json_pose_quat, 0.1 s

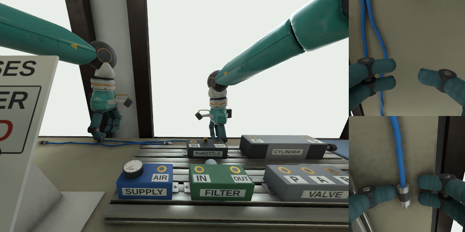R 624 -164 0, 1 -11 -99, 100 -3 1, 23, tips 0 -21 129, 12 19 130, -12 20 131. L 547 226 64, 0 10 -99, -100 0 0, 24, tips 0 21 129, 12 -20 131, -12 -20 131. Base. Camera 200 2 234, 96 2 -29, 2 -100 0
{"right": {"position": [0.624, -0.164, 0.000], "rotation": [0.041, 0.716, 0.696, -0.034], "gripper": 0.023, "thumb": [0.000, -0.021, 0.129], "index": [0.012, 0.019, 0.130], "middle": [-0.012, 0.020, 0.131]}, "left": {"position": [0.547, 0.226, 0.064], "rotation": [0.035, -0.705, 0.707, 0.037], "gripper": 0.024, "thumb": [0.000, 0.021, 0.129], "index": [0.012, -0.020, 0.131], "middle": [-0.012, -0.020, 0.131]}, "base": [0.000, 0.000, 0.000]}

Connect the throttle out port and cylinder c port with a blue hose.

{"right": {"position": [0.623, -0.164, -0.002], "gripper": 0.024, "index": [0.012, 0.020, 0.131]}}
